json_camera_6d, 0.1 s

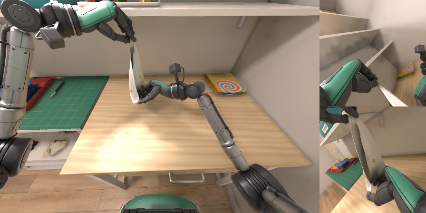R -82 -35 441, -83 52 21, -28 -71 64, 25, tips 15 27 124, 21 67 126, 4 67 126, -13 67 121, -28 69 109. L -94 -219 345, 52 12 84, -64 71 30, 0, tips 15 -41 124, 22 -52 126, 5 -49 125, -13 -47 122, -27 -49 109. Base. Head 0 36. Camera 457, 0 -68 -73
{"right": {"position": [-0.082, -0.035, 0.441], "rotation": [-0.480, -0.477, -0.736, -0.284, -0.710, 0.645], "gripper": 0.025, "thumb": [0.015, 0.027, 0.124], "index": [0.021, 0.067, 0.126], "middle": [0.004, 0.067, 0.126], "ring": [-0.013, 0.067, 0.121], "little": [-0.028, 0.069, 0.109]}, "left": {"position": [-0.094, -0.219, 0.345], "rotation": [0.558, 0.697, -0.451, -0.643, 0.706, 0.296], "gripper": 0.000, "thumb": [0.015, -0.041, 0.124], "index": [0.022, -0.052, 0.126], "middle": [0.005, -0.049, 0.125], "ring": [-0.013, -0.047, 0.122], "little": [-0.027, -0.049, 0.109]}, "base": [0.000, 0.000, 0.000], "head": [0.001, 0.628]}

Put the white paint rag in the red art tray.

{"right": {"position": [-0.082, -0.035, 0.441], "rotation": [-0.480, -0.477, -0.736, -0.284, -0.710, 0.645], "gripper": 0.025, "thumb": [0.015, 0.027, 0.125], "index": [0.021, 0.067, 0.126], "middle": [0.004, 0.067, 0.125], "ring": [-0.013, 0.067, 0.122], "little": [-0.028, 0.069, 0.109]}, "left": {"position": [-0.094, -0.219, 0.345], "rotation": [0.558, 0.697, -0.451, -0.643, 0.706, 0.296], "gripper": 0.000, "thumb": [0.019, -0.073, 0.108], "index": [0.019, -0.031, 0.117], "middle": [0.005, -0.041, 0.121], "ring": [-0.013, -0.048, 0.122], "little": [-0.027, -0.049, 0.109]}, "base": [0.000, 0.000, 0.000], "head": [0.001, 0.627]}
